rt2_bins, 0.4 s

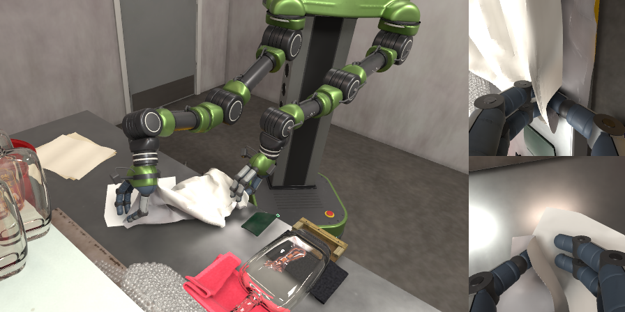R 676 -726 779, 13 -38 -92, -79 -59 13, 14, tips 0 -15 145, 12 16 147, -12 15 146. L 612 -431 778, 44 -63 -64, -37 53 -77, 0, tips 0 7 144, 12 -6 146, -12 -3 146. Camera 1350 -570 1403, -83 13 -55, 11 99 7

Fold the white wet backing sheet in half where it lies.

0 129 128 131 128 128 128 213 128 124 128 128 131 128 128 133 129 128 128 128 128 128 128 255 128 128 128 128 128 128 128 128 128
